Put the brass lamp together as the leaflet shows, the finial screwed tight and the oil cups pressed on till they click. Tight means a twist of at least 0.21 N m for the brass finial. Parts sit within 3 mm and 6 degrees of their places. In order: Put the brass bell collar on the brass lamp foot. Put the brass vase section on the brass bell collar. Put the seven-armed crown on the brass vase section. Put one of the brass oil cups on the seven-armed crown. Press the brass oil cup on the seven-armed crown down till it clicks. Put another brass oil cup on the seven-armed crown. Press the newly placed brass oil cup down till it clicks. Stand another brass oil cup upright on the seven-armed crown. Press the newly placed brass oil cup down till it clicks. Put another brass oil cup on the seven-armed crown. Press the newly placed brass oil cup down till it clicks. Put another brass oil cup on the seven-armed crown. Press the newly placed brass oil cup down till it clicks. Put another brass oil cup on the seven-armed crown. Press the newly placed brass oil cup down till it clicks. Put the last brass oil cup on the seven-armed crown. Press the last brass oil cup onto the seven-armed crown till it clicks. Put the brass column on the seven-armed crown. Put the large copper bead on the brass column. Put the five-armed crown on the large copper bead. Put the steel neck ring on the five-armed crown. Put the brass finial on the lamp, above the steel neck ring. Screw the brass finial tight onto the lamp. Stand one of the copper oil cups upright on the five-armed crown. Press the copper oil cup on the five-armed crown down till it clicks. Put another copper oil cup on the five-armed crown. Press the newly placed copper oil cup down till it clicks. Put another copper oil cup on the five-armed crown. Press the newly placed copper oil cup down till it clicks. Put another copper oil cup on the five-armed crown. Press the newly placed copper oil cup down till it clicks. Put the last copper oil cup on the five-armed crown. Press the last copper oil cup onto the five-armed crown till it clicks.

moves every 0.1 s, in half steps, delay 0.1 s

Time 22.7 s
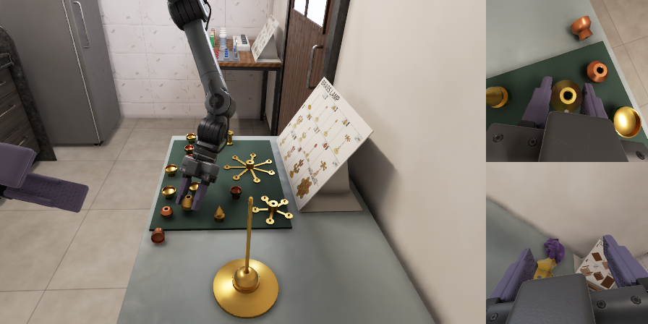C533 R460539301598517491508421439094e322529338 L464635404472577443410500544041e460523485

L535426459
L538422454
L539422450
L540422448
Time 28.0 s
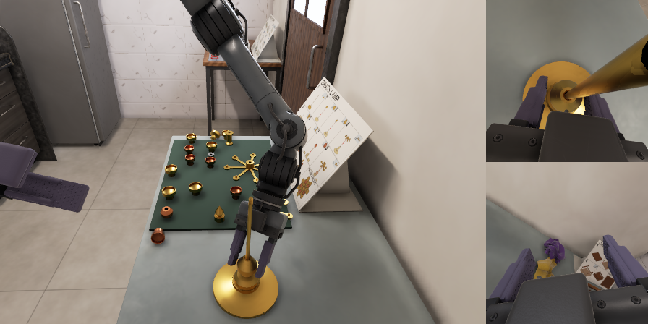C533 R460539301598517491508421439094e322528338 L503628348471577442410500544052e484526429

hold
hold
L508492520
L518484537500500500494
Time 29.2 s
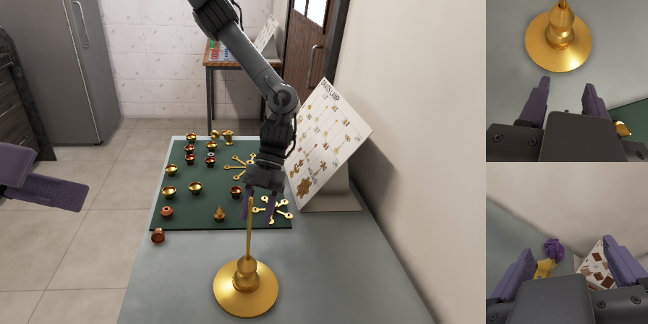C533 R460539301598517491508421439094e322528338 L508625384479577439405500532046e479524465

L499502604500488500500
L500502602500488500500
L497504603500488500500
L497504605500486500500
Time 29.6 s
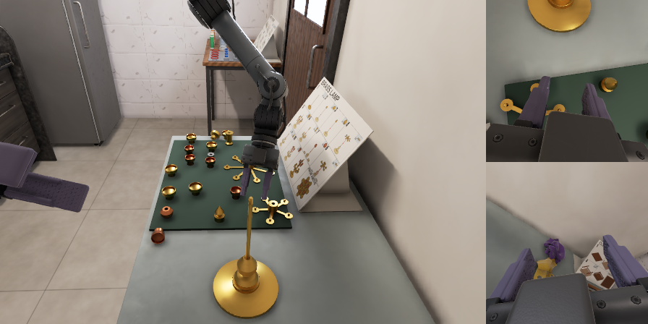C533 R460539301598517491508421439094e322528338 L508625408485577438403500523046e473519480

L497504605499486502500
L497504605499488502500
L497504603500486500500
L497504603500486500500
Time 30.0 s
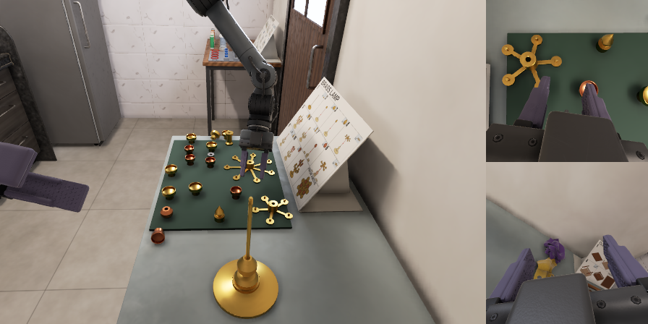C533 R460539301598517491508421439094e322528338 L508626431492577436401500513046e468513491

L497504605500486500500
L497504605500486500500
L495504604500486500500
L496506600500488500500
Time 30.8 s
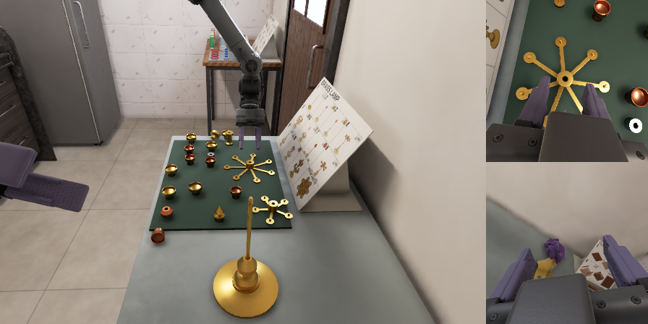C533 R460539301598517491508421439094e322528338 L506628471504577436400500494046e464509498

L502506505
hold
hold
L500516482
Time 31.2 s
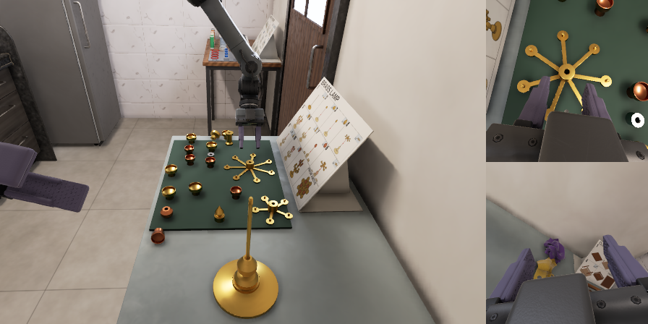C533 R460539301598517491508421439094e322528338 L507629472504577436400500494046e464509497

L502532463500498500500
L504540455
L504540460
L505530471
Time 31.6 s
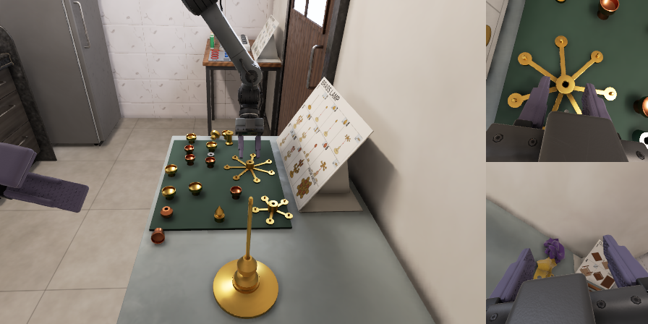C533 R460539301598517491508421439094e322528338 L507637463504576436400500493046e466516489

L501518483
L501508494
hold
hold
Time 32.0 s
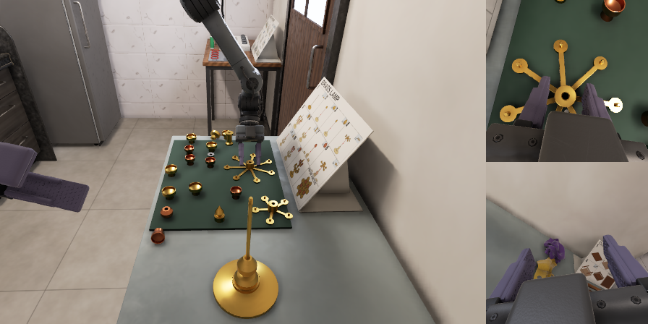C533 R460539301598517491508421439094e322528338 L507639461504577436400500493046e467518486

L500500500500500500471
hold
hold
hold
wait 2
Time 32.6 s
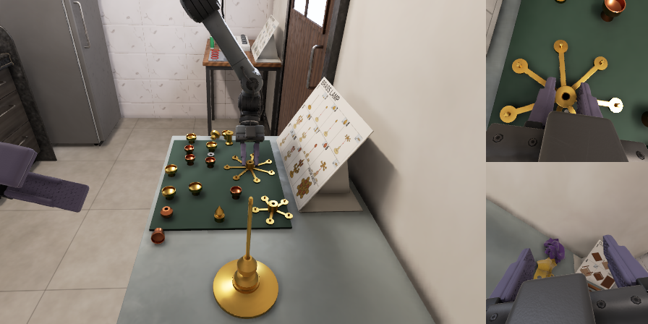C533 R460539301598517491508421439094e322528338 L507639461504577436400500493026e467518486

hold
hold
L499486497
L498470490
L496454471
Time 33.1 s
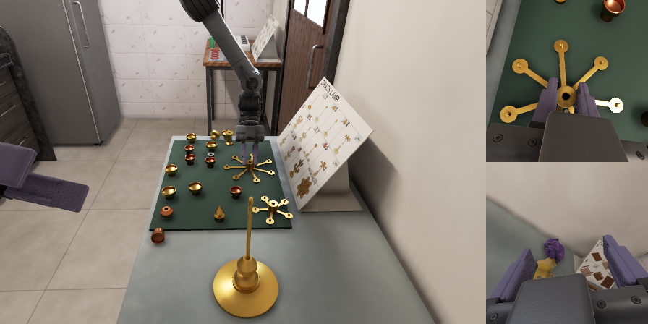C533 R460539301598517491508421439094e322529338 L507637460504577436400500493026e465516490

L495442451
L492434434
L489430426
L488430423
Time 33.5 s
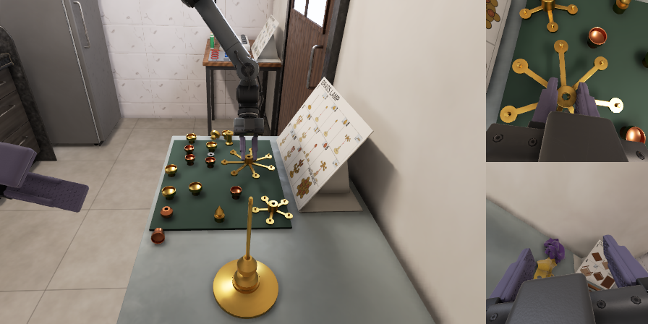C533 R460539301598517491508421439094e322528338 L505625448505577437400500493026e458507502

L489430421
L489430421
L489432421
L489434421
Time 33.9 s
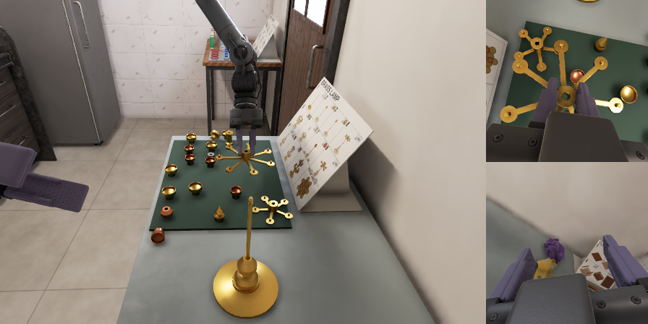C533 R460539301598517491508421439094e322528338 L502609431505577436400500493026e456501506

L491434421
L492434419
L495436418
L493440417
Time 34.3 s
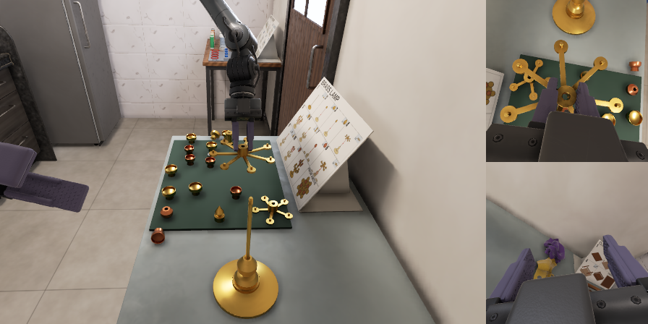C533 R460539301598517491508421439094e322528338 L500595413505577436400500493026e458500506

L494444415
L499446413
L501448410
L505452407
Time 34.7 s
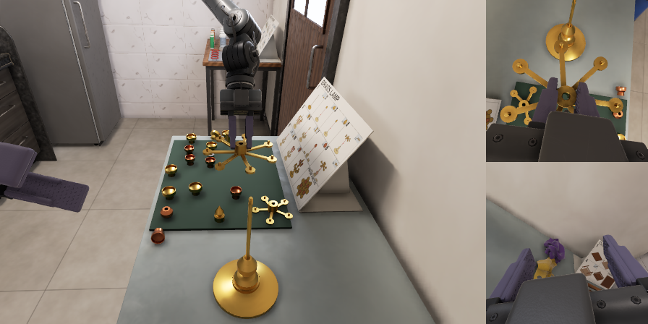C533 R460539301598517491508421439094e322528338 L499583394505577436400500493026e462507499

L507458406
L510462405
L513468404
L515472403
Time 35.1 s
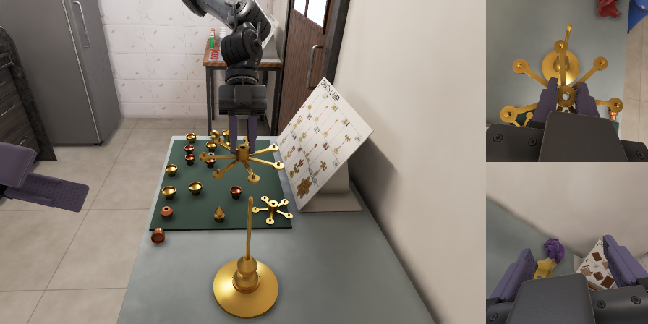C533 R460539301598517491508421439094e322528338 L501574373505577436400500493026e469519484

L517474404
L514478416
L511482430
L508492455
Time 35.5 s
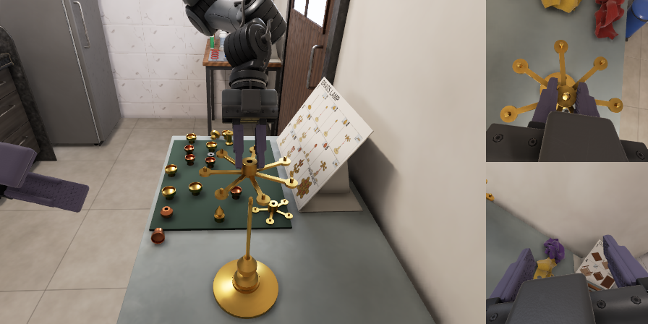C533 R460539301598517491508421439094e322528338 L504570353504577436400500493026e476526465

L505498476
L502500492
hold
L500498500
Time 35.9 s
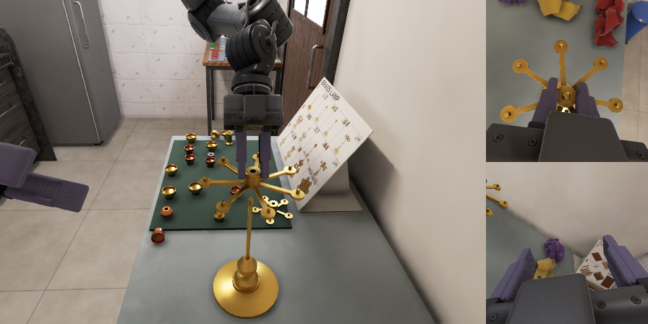C533 R460539301598517491508421439094e322528338 L505569348504577436400500493026e477527462

hold
L500502500
L500518500
L499534502
L499534502
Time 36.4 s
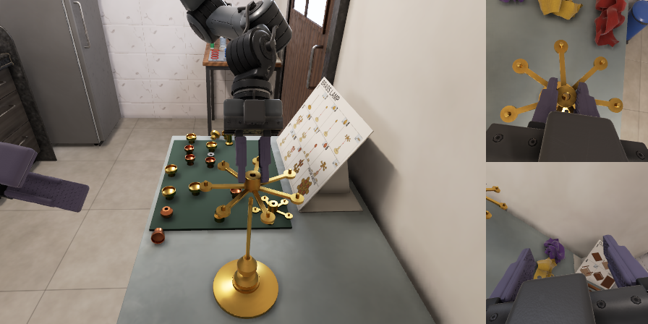C533 R460539301598517491508421439094e322528338 L504574348504577436400500493026e476527462

L499526502
L500518500
L500512500
hold
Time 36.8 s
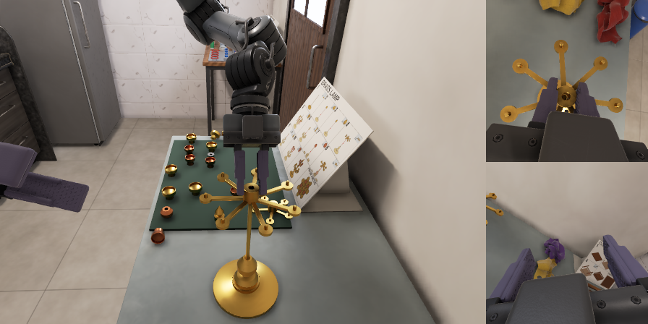C533 R460539301598517491508421439094e322528338 L504579348504577436400500493026e474528462

hold
hold
hold
L502522501
L502548501
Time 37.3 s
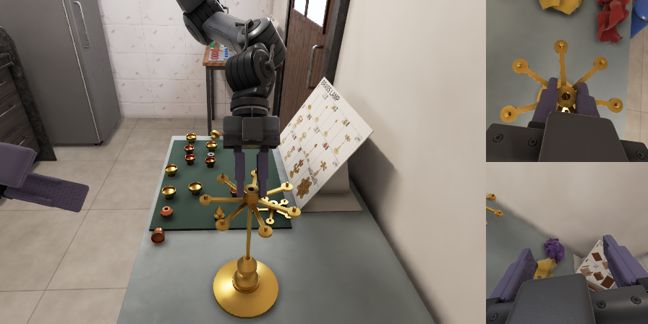C533 R460539301598517491508421439094e322528338 L505581348504577436400500493026e473529462

L498566499
L500576500
L499580502
L500580500
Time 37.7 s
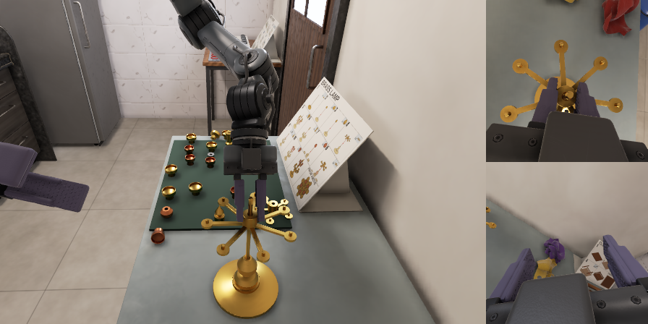C533 R460539301598517491508421439094e322529338 L504600348504577436400500493026e470532460

L500574500
L499566502
L500550500
L500534500
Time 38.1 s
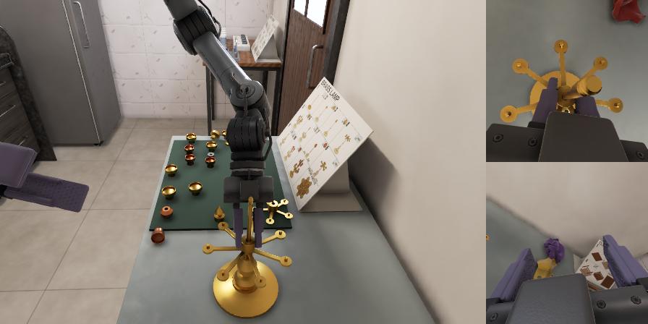C533 R460539301598517491508421439094e322528338 L504613348504577436400500493026e468534455

L500522500
L500516500500500500512
L500508500
hold
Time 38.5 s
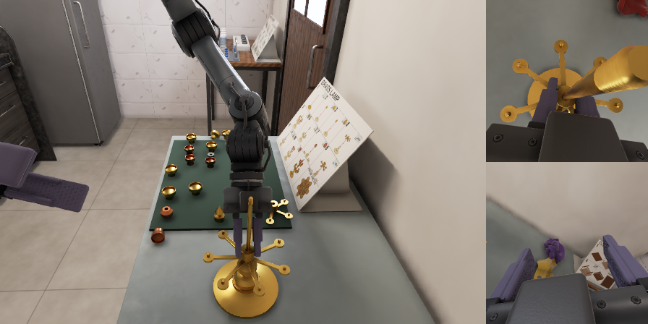C533 R460539301598517491508421439094e322528338 L504617347504577436400500493026e467535453

hold
hold
hold
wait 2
Le510496503
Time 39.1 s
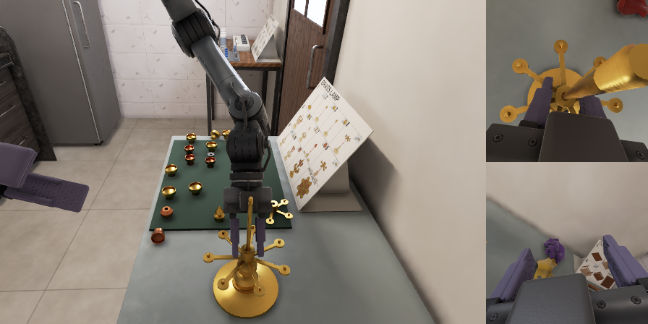C533 R460539301598517491508421439094e322528338 L504617348504577436400500493038e467535453

Le528486507
Le540478508
Le543474507
L500500500e542474505
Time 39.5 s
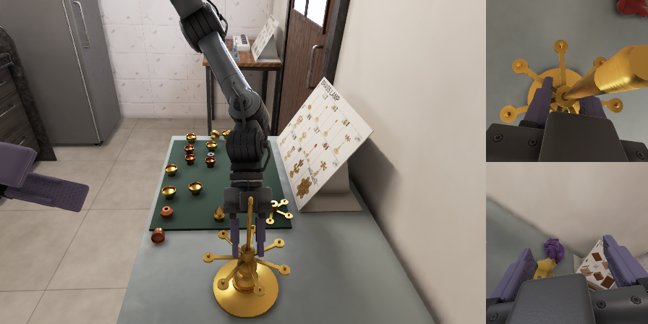C533 R460539301598517491508421439094e322528338 L504617348505577436400500493038e475530455

Le541474502
Le540474499
Le539474497
Le537472493
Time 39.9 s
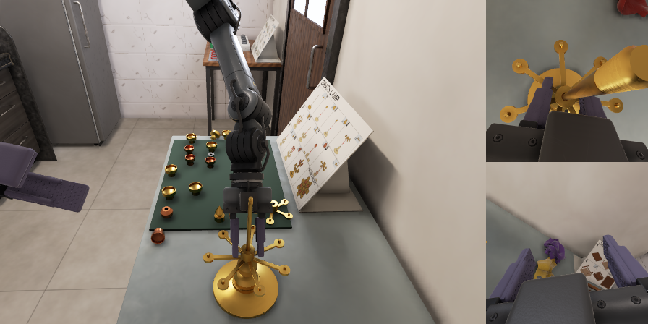C533 R460539301598517491508421439094e322529338 L504617347505577436400500493038e484524455

Le530476492
hold
hold
hold
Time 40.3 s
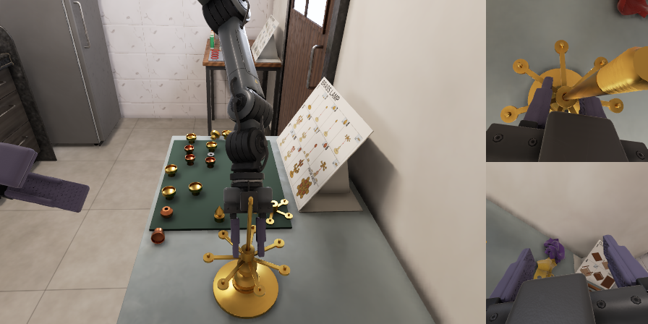C533 R460539301598517491508421439094e322528338 L504617348504577436400500493038e487521454

L498488523
L496478551502500501520
L492478578505496503500
L486478591507494503500
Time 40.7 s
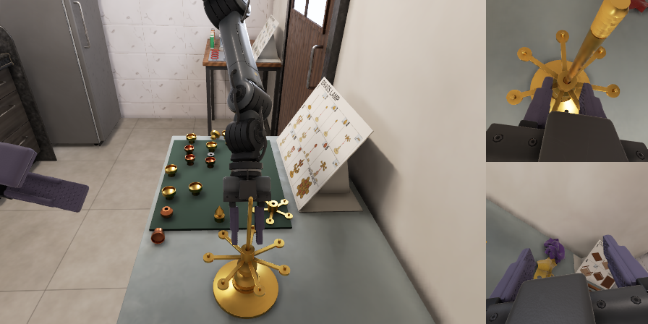C533 R460539301598517491508421439094e322528338 L503613358505578438400500492039e488518464

L475488599509492504500
L472500600512492503500e492462567
L467508597512492503500
L465512596511492505500
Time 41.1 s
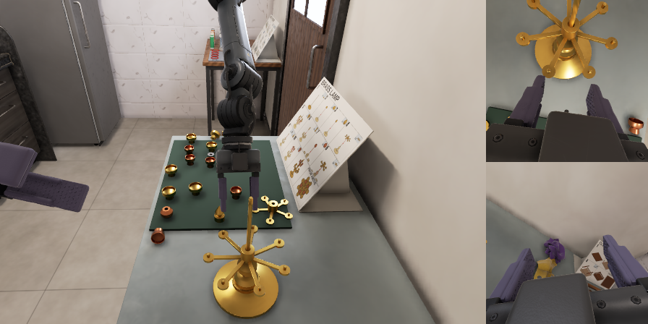C533 R460539301598517491508421439094e322528338 L497612380506583445401498486058e486509480

L462514597511492505500
L462514597510492503500
L462512597512492503500
L462512597511492505500
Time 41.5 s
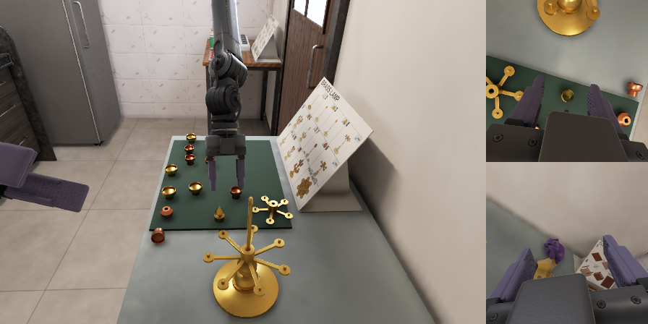C533 R460539301598517491508421439094e322528338 L489615402507588452402496479058e481502491

L465510596511492505500
L464510598512492503500
L462510597512492503500
L462512599512492503500
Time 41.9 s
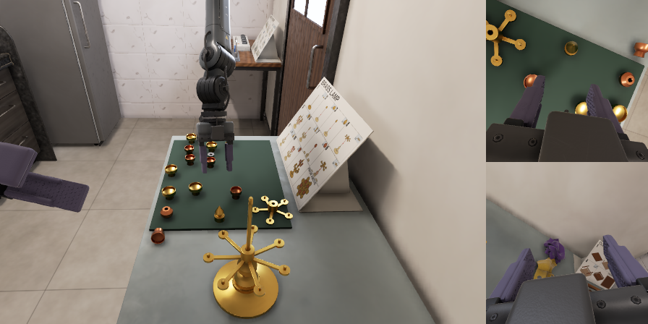C533 R460539301598517491508421439094e322528338 L481617424507592461404495472058e478494499

L462510597512490503500
L464508598511490505500
L464510598513492506500
L462510599513492504500
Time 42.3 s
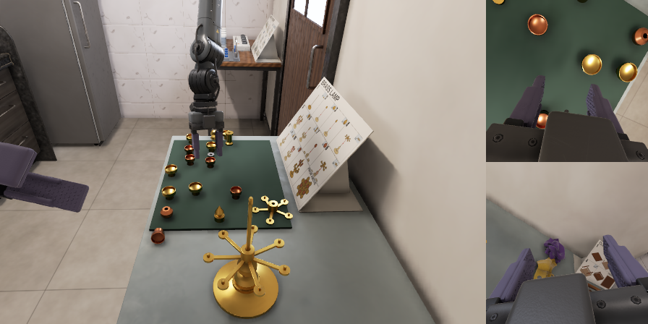C533 R460539301598517491508421439094e322528338 L473619446506595470406495465058e475487504

L462510597513490504500
L463510600513490504500
L464508598513490504500
L462508597513490504500
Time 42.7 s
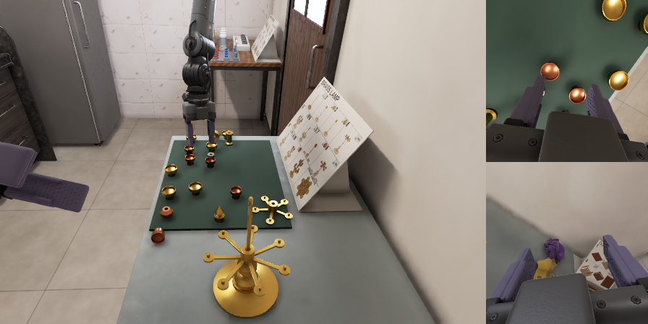C533 R460539301598517491508421439094e322528338 L465621468505598480409496458058e474482507

L462510599513490504500
L462510599513490504500
L462510599513490504500
L463510595513490504500
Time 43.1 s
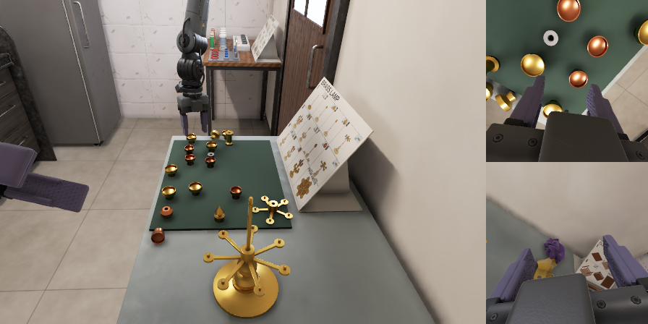C533 R460539301598517491508421439094e322528338 L456623491503600491413498450058e471481509

L467508584513490504500
L472508569511492505500e498508499
L481510544507496503500
L494510522506498501500
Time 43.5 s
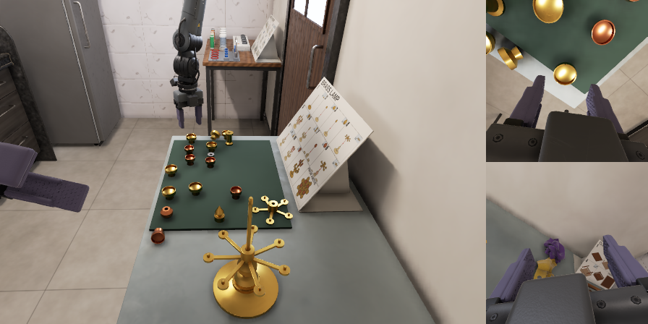C533 R460539301598517491508421439094e322529338 L451625506500600498416499446058e470483509

L497506510
hold
hold
hold
L501520494
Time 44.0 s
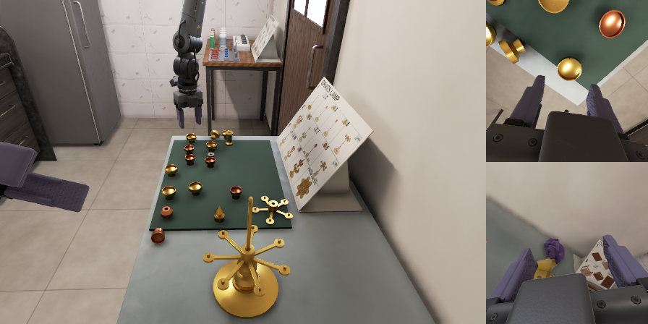C533 R460539301598517491508421439094e322529338 L450626507500600500416500445058e470483509

L501542489498498499500
L502552487
L504550491500500500500
L504538495
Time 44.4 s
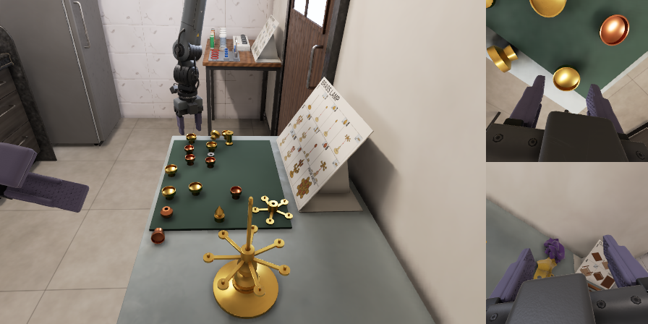C533 R460539301598517491508421439094e322529338 L451635505500600499417500444058e467493506

L501524498
L499510502
hold
hold
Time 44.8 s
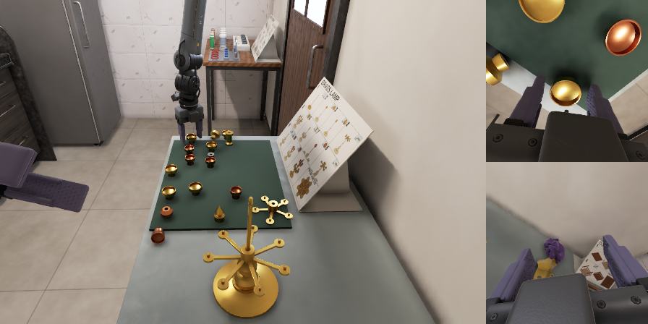C533 R460539301598517491508421439094e322529338 L451640505500600499417500445058e466496505

L500500500500500500471
hold
hold
hold
hold
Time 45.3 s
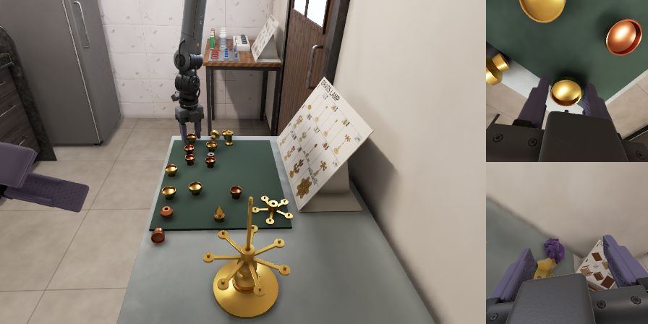C533 R460539301598517491508421439094e322529338 L451640505500600500417500445039e466496505

hold
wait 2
L502482496
L503464488
L514456467
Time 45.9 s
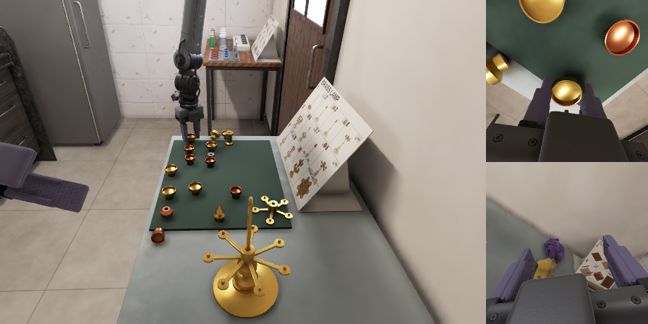C533 R460539301598517491508421439094e322529338 L451637504500600500417500445039e468492506

L522458440
L528464418
L531470408
L533474403
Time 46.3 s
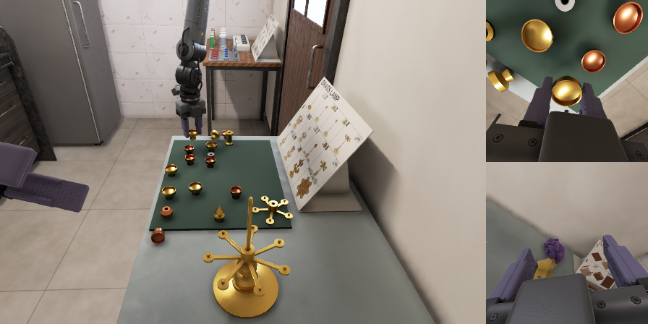C533 R460539301598517491508421439094e322529338 L456628490500600500417500445039e472486507

L535478404
L535480404
L533482403
L531482402
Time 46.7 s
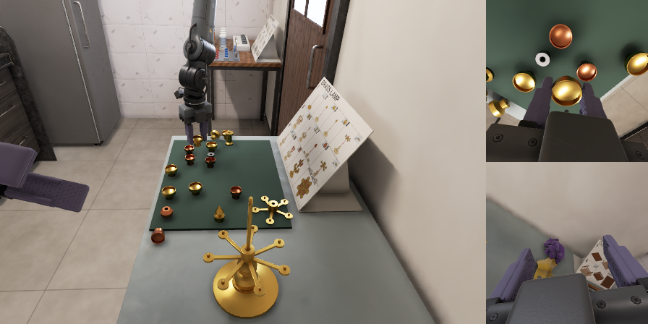C533 R460539301598517491508421439094e322529338 L463623468500600500417500445039e475487504

L531482402e519528474
L531482402
L531482402
L529482403
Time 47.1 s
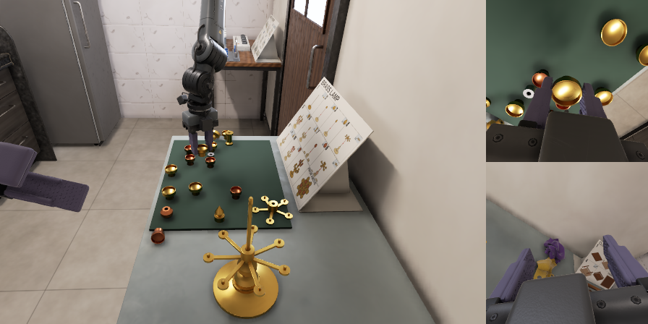C533 R460539301598517491508421439094e322528338 L471619443500600500417500445039e479494498

L529480401
L530480399
L528482400
L525482401
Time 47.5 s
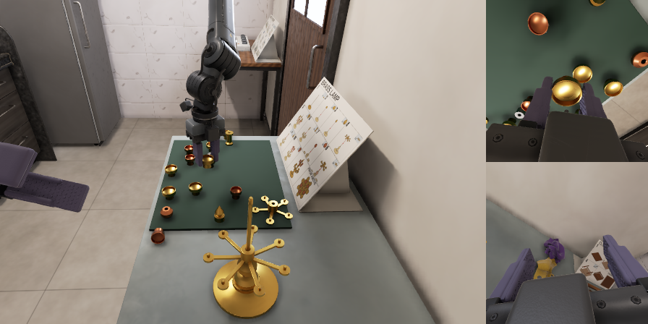C533 R460539301598517491508421439094e322528338 L477615424500600499417500445039e483505487

L527482402
L528480400e526542417
L525480401e527536411
L525480401
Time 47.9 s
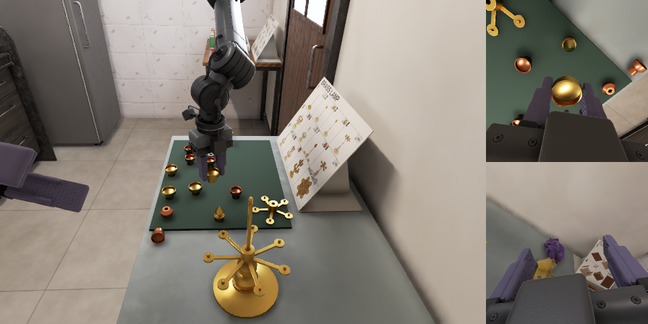C533 R460539301598517491508421439094e322529338 L483610399500600499417500445039e488514469

L523482400
L523482400
L524482403e523506400
L522484413e528490409
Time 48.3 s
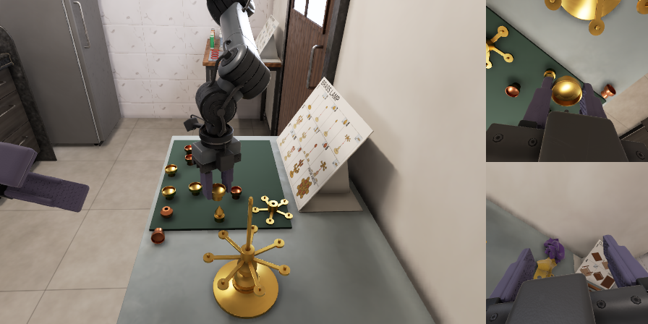C533 R460539301598517491508421439094e322529338 L487607379500600499417499445039e492519448

L519488427e525484423
L512496452e518486449
L508502475e512490470
L502502492
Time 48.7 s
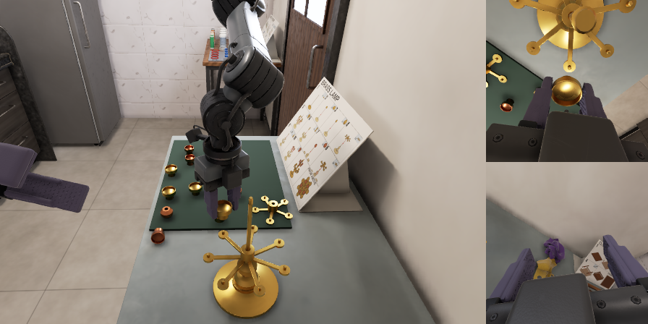C533 R460539301598517491508421439094e322529338 L491605365500600500417500445039e496516436

L499500497
hold
hold
L500520500
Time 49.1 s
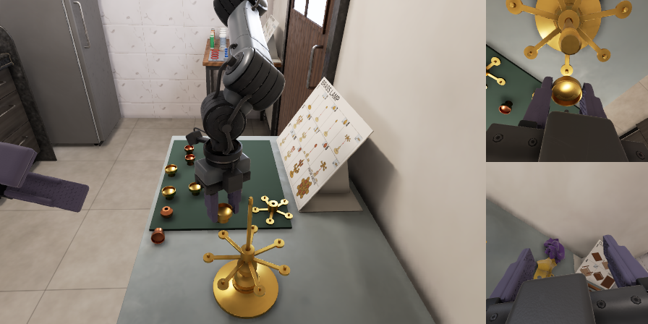C533 R460539301598517491508421439094e322529338 L491605365500600500417500445039e496516435

L500538500
L500542500
L500536500
L500526500
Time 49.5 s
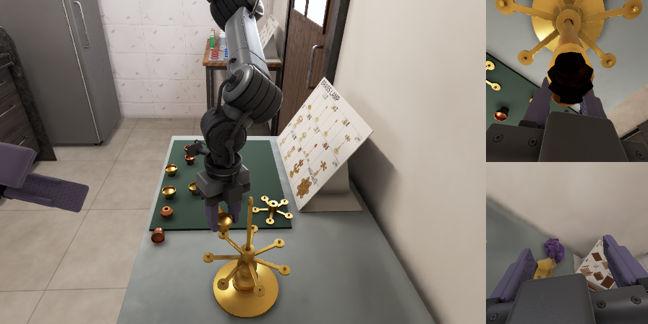C533 R460539301598517491508421439094e322529338 L491614365500600500417500445039e494518434

L500516500
L500508500
hold
hold
